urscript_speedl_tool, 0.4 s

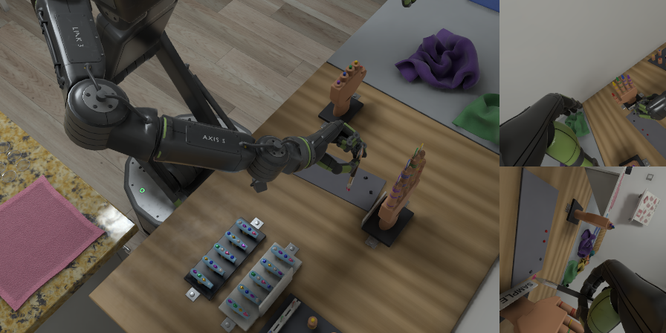R 184 834 549, 88 42 -21, 18 11 98, 1, tips 17 39 107, 18 56 110, 4 55 115, -10 43 56, -22 42 51. L 196 556 724, 0 100 0, -77 0 64, 96, tips 15 12 123, 21 -106 124, 4 -106 125, -13 -107 122, -28 -104 102. Base. Camera 1757, -4 84 54, 100 4 0

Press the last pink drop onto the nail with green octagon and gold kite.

speedl(in_tool([0.020, -0.074, -0.050, 0.64, 0.07, 0.30]), a=5) # right
rq_move(254) # right
set_thumb([0.000, 0.000, 0.000]) # right
set_index([0.000, 0.000, 0.000]) # right
set_middle([0.000, 0.000, 0.000]) # right
set_ring([0.000, 0.000, 0.000]) # right
set_little([0.000, 0.000, 0.000]) # right
speedl(in_tool([0.000, 0.000, 0.000, 0.00, 0.00, 0.00]), a=5) # left
rq_move(0) # left
set_thumb([0.000, 0.000, 0.000]) # left
set_index([0.000, 0.000, 0.000]) # left
set_middle([0.000, 0.000, 0.000]) # left
set_ring([0.000, 0.000, 0.000]) # left
set_little([0.000, 0.000, 0.000]) # left
set_base([0.000, 0.000, 0.000])
